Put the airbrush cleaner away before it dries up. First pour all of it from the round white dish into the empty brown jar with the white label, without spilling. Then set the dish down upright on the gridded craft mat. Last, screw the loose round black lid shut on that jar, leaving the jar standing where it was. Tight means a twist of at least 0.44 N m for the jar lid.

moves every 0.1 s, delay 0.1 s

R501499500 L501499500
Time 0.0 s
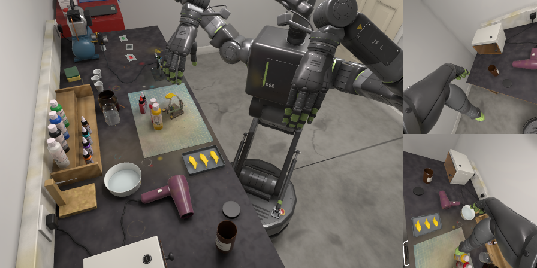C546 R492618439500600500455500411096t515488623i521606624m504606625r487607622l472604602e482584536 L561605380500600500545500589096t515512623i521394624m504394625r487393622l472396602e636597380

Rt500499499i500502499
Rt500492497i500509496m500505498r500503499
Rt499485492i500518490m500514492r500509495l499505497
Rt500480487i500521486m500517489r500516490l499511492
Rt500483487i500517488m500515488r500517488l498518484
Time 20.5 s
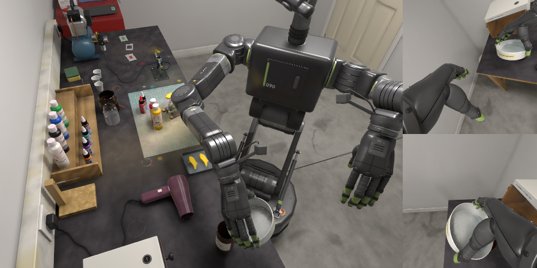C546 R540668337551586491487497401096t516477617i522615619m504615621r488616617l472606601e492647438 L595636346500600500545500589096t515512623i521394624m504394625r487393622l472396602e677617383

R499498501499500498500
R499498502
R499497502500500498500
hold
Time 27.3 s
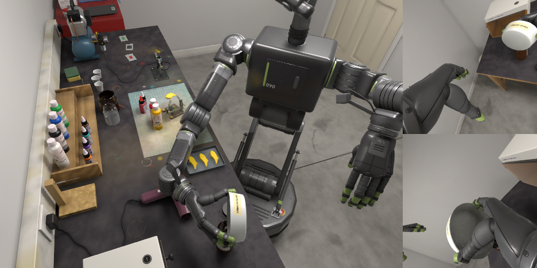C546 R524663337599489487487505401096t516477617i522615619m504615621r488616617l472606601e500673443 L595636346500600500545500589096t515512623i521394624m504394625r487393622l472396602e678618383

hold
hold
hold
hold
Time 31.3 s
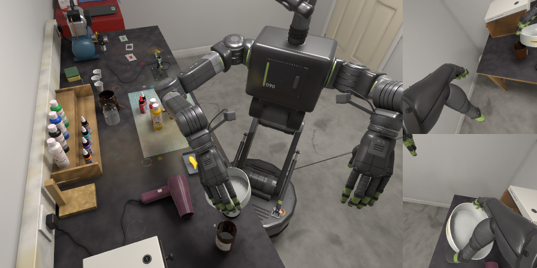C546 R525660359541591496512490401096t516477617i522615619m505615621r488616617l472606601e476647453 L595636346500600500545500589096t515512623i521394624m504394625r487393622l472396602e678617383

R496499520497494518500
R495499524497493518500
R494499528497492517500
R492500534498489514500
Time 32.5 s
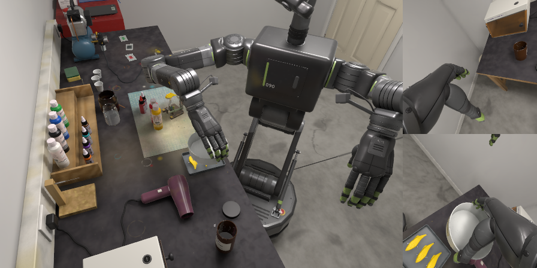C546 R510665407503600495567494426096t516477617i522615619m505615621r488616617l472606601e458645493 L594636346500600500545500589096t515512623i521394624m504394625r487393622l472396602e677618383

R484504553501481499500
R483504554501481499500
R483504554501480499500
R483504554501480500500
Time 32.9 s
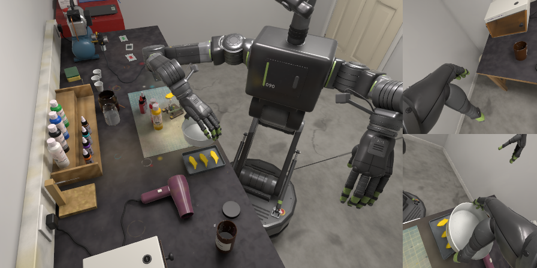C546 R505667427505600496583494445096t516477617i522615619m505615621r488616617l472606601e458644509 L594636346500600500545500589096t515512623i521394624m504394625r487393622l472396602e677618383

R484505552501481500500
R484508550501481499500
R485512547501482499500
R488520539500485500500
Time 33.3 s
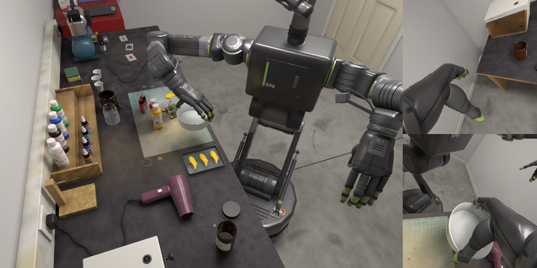C546 R497670452506600498596494474096t516477617i522615619m505615621r488616617l472606601e462636532 L594636346500600500545500589096t515512623i521394624m504394625r487393622l472396602e677618383

R491528530500489500500
R494535519501493500500
R497538509
R499538503500499500500
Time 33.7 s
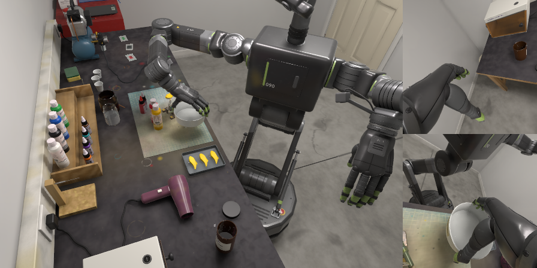C546 R494681463506600499599494487096t516477617i522615619m505615621r488616617l472606601e464632538 L594636346500600500545500589096t515512623i521394624m504394625r487393622l472396602e677618383

R500537501
R500532500500500500500
R501526499
R501517500
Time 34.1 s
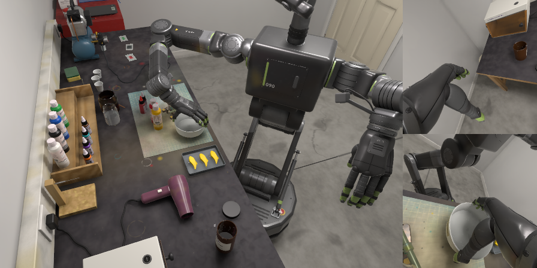C546 R494699463506600499599494488096t516477617i522615619m505615621r488616617l472606601e464635537 L594636346500600500545500589096t515512623i521394624m504394625r487393622l472396602e677618383

R501510500
hold
R500500500
hold
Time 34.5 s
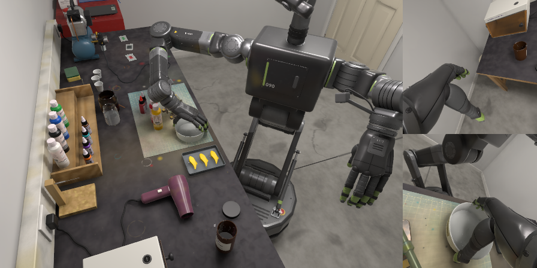C546 R494703463506600499599494488096t516477617i522615619m505615621r488616617l472606601e463636536 L594636346500600500545500589096t515512623i521394624m504394625r487393622l472396602e677618383

hold
hold
hold
R501499499
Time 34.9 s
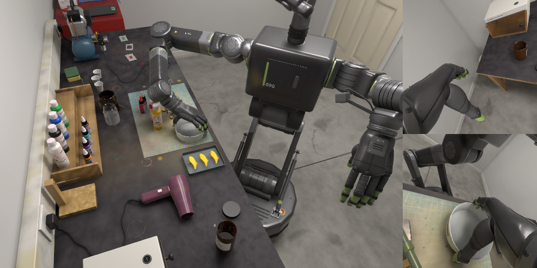C546 R494703463506600499599494488096t516477617i522615619m505615621r488616617l472606601e463635536 L594636346500600500545500589096t515512623i521394624m504394625r487393622l472396602e677618383

hold
hold
hold
Rt499506503i499489504m501495501r501494502
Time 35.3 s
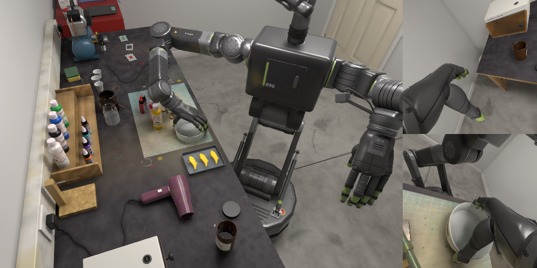C546 R494703463506600499599494488096t516477617i522615619m505615621r488616617l472606601e463636536 L594636346500600500545500589096t515512623i521394624m504394625r487393622l472396602e677618383

Rt499500500i500500501m500500501r500500501
Rt497499499i500501499m500501499r500501499l500501499
Rt498499499i500501499m500501499r500501499l500502499
Rt499498499i500500499m500501498r500501498l500504497
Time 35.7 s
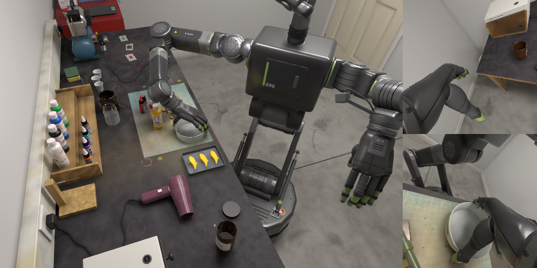C546 R494703463506600499599494488096t516476617i522619617m505618620r487619616l472605602e463636536 L594636346500600500545500589096t515512623i521394624m504394625r487393622l472396602e677618383

Rt499498498i500501499m500501498r500501498l500504497
Rt499493494i499507494m500508492r500508493l500509493
Rt498488488i499512489m500513488r500513488l498517485
Rt499491490i499510491r500510491
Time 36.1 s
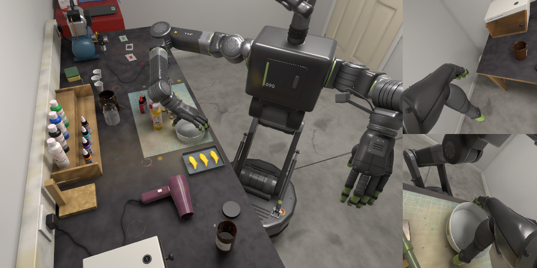C546 R494703463506600499599494488096t516472614i522620616m505620617r487621613l472607600e463636536 L594636346500600500545500589096t515512623i521394624m504394625r487393622l472396602e677618383

Rt500496495m500506495
Rl499504495
Rt501500501l499503496
hold
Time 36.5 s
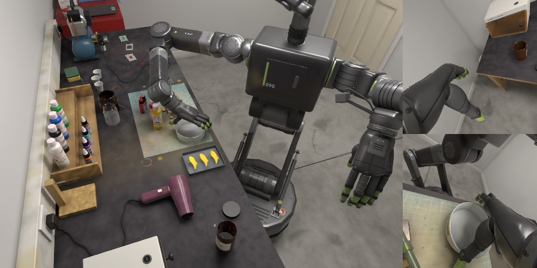C546 R494703463506600499599494488096t515463605i521630607m504631607r487631604l470623586e463636536 L594636346500600500545500589096t515512623i521394624m504394625r487393622l472396602e677618383

hold
R501495500
R501489500
R500478500
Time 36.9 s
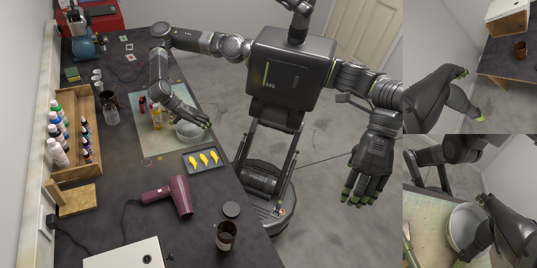C546 R494702463506600499599494488096t515464606i521630607m504631607r487631604l470623585e463635536 L594636346500600500545500589096t515512623i521394624m504394625r487393622l472396602e677618383

R500468499
R501458500
R501454500
R500456500
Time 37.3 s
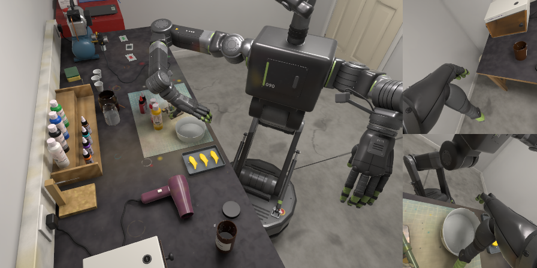C546 R494687463506600499599494488096t515464606i521630607m504631607r487631604l470623585e464632539 L594636346500600500545500589096t515512623i521394624m504394625r487393622l472396602e677618383

R500464500
R500474500
R501485499
R501492499
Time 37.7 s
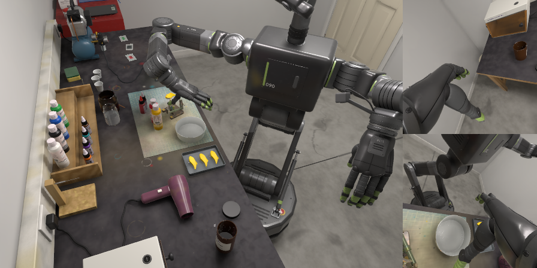C546 R494674463506600499599494488096t515464606i521630607m504631607r487631604l470623585e464631539 L594636346500600500545500589096t515512623i521394624m504394625r487393622l472396602e677618383

hold
hold
hold
Rt500501501i500499502m500499501
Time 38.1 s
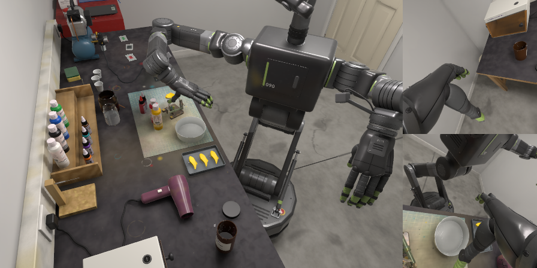C546 R494673463506600499599494488096t515464606i521630607m504631607r487631604l470623585e464631538 L594636346500600500545500589096t515512623i521394624m504394625r487393622l472396602e677618383

Rt500505505i501493507m500496504r500491505l499500500
Rt500512511i502488511m501489510r500458511l501481515
Rt499519514i502483513m501481514r501420489l505440516
Rt499519512i502483511m502480513r502423465l509420489
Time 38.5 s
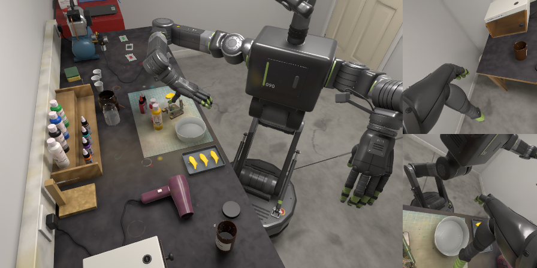C546 R494673463506600499599494488096t515471614i523622615m505624614r487605614l470613595e464631538 L594636346500600500545500589096t515512623i521394624m504394625r487393622l472396602e677618383

Rt501513506i501486507r503453456l507438460
Rt501507503m501493504l504473459
Rl501496479
Rr500499494l501500494
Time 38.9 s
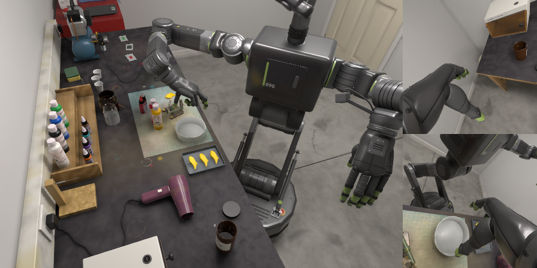C546 R494673463506600499599494488096t515487623i524606624m507607625r490541571l478539563e464631538 L594636346500600500545500589096t515512623i521394624m504394625r487393622l472396602e677618383

hold
Rr500500498l500500498
R502499497r500500499l500500499 L499501498501500502500
R504499492i500499501m500499500 L496504494502500505500
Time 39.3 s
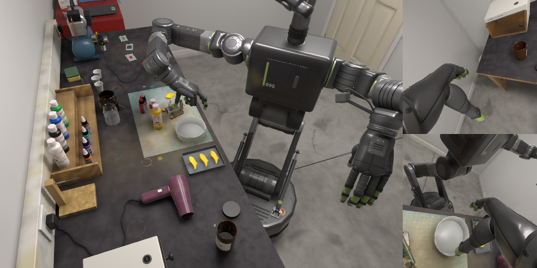C546 R494673463506600499599494488096t515488623i524606624m507607625r490540567l479539560e464631538 L594636346500600500545500589096t515512623i521394624m504394625r487393622l472396602e677618383

R507499482500501500500 L493509489505501510500
R511498472500502501500t500501500m500498500e489517470 L490513485507501514500
R515498462500503501500e489522458 L488515482508501516500
R518497455500503501500i500499501e490524449 L487515481508501516500
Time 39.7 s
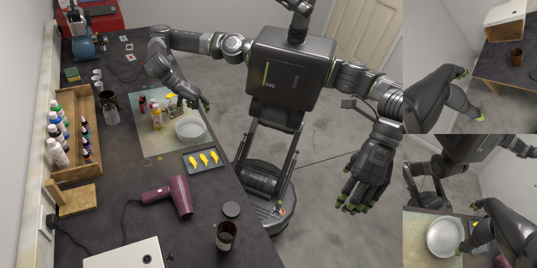C546 R497672454505600499599495486096t515489623i524605625m507605625r490540566l479539560e460639526 L590640342484598508546500589096t515512623i521394624m504394625r487393622l472396602e679623383

R520499453500503501500t500501500m500499500 L487515482507501516500
R520498452500503501500t500501501i500498501m500498500 L488516483507501517500
R520497452500503501500 L488515483508501517500
R520497453499503501500t500502501i500499500m500498500 L487514483508500517500
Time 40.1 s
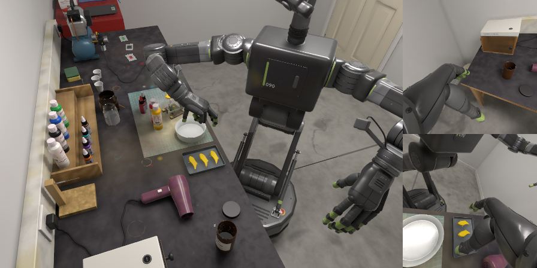C546 R505672433504600500598496482096t515490623i524603625m506604625r490540566l479539560e458648501 L583647334462590520548500588096t515512623i521394624m504394625r487393622l472396602e679630382

R520497453499503501500 L486515484508500516500
R520498453499503501500 L487515484507501516500
R520497453499503501500m500499500e513499452 L487515484507501517500
R520497453500503501500t500501500i500499500e516496453 L487516484508501517500
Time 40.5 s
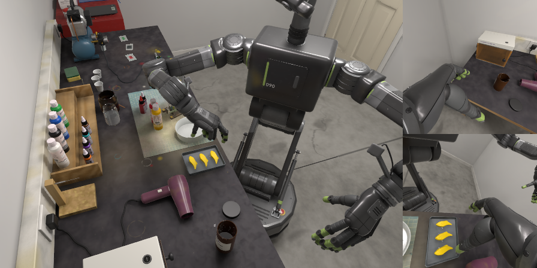C546 R513671412503600500597497478095t515492624i524602625m506602625r490540566l479539560e462650479 L576653327443576531549501587096t515512623i521394624m504394625r487393622l472396602e675638381

R519497453499503501500t500503500i500498500m500499500e519496455 L486516484508501516500
R519498453499503501500t499500500i500499500e521495457 L486516484507500516500r500501500
R519498453499504501500t500503500i500499500m500498500 L485518485507500516500
R519498453499504501500t500501500m500499500 L485521486507500516500t500499500i500501500m500501500r500501500l500501500
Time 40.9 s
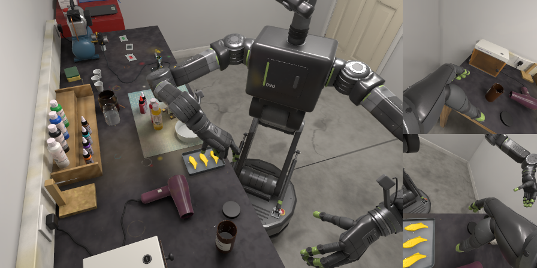C546 R521670392502600501596499474093t515493624i524600625m506601625r490540566l479539560e471648460 L570660320428556540550502587096t515512623i521394624m504394625r487394622l472396602e668648379

R519502453499503501500 L483527488507501515500t500498500r500503500l500502501
R518509455499503501500t500507501i500496500m500496500r500500498l500500499 L483535491506501513500t500487503i500508502m500506500r500506500l500504502
R514522464t500502500i500497500m500497500r500500499l501500500 L484537497504500509500t500495501i500505501m500503500r500503500l500501501
R509535476t500506501m500497500 L488535502t500496501i500505501m500505500r500504500l500501501
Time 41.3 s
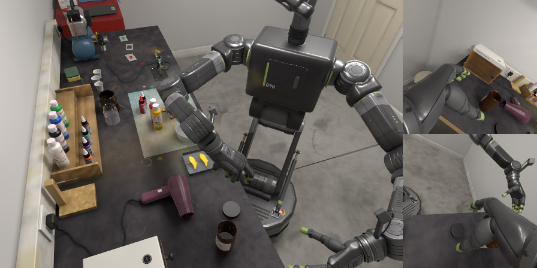C546 R529673372500600501595500469085t515498625i524597626m506599625r490540566l478539559e483647445 L562672315419536546551503586092t515506625i521399625m504397625r488398622l472399604e657662379

R504542489499501500500t500497499r500500501l500500501 L491527505t500499500i500501500m500500501l500502501
R500540497t500501500i500499500m500498500e504517502 L494517505500500500500t500501500i500499500m500501500r500501500l501500500
R498529501t500507500i500495500m500495500r500501498l500500498 L497508504t500499500i500501500m500501500r500501500l500502501
R498518502t500499500i500501500m500499500r500501500l501500500 Lt500493501i500504501m500503500
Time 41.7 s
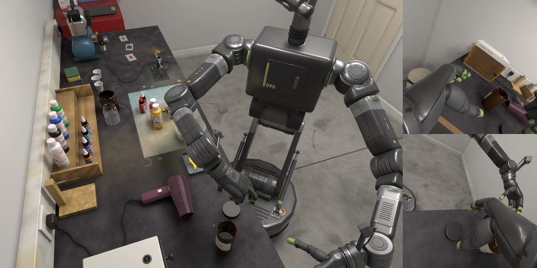C546 R530690367500600501595500468082t515499625i524596626m506596625r490540566l478539560e486653445 L559683317418534546550503586089t515504625i521401626m504399626r488400622l472399604e654666380

R500509502t500498500i500501500 Lt500485502i500508501m500504500l500502501
R500503501t500496499i500501500m500501500r500500501l500500501 Lt500502500i500499500m500500499l500498499
Ri500499500 Lt500507499i500497499m500500499l500501500
Lm500499500l500501500
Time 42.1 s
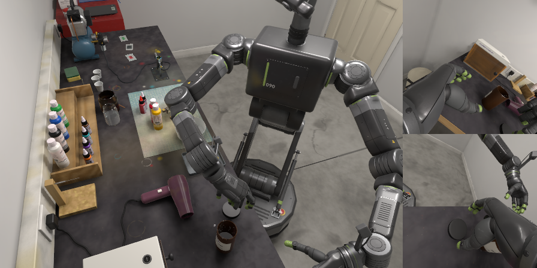C546 R530693367500600500595500468082t515499625i524595626m506595625r490541566l479539560e486655445 L559683317418534546550503586076t515495626i521406627m504402625r488401622l472400605e654666380

hold
hold
hold
R499498503 L498498502
